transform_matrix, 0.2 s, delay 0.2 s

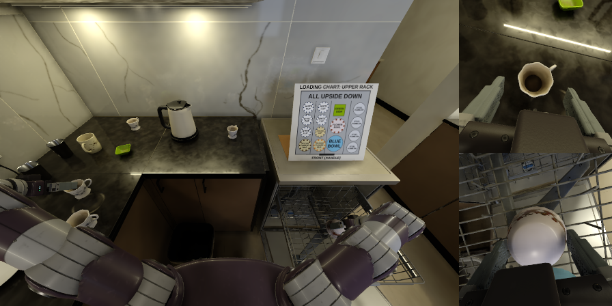R 354 -603 608, 27 12 -96, -4 -99 -13, 94. L 378 673 956, 64 2 -77, 5 -100 1, 94. Base. Head 0 43. Camera 24 0 1467, 73 0 -68, 0 -100 0
right matrix: 0.963 -0.038 0.268 0.354 -0.073 -0.990 0.119 -0.603 0.261 -0.134 -0.956 0.608; gripper: 0.094
left matrix: 0.768 0.046 0.639 0.378 0.043 -0.999 0.021 0.673 0.639 0.011 -0.769 0.956; gripper: 0.094
base: 0.000 0.000 0.000
head: 0.001 0.751

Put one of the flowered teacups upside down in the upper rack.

right matrix: 0.962 -0.039 0.269 0.350 -0.073 -0.990 0.121 -0.605 0.262 -0.136 -0.956 0.622
left matrix: 0.768 0.046 0.639 0.396 0.043 -0.999 0.021 0.673 0.639 0.011 -0.769 0.937
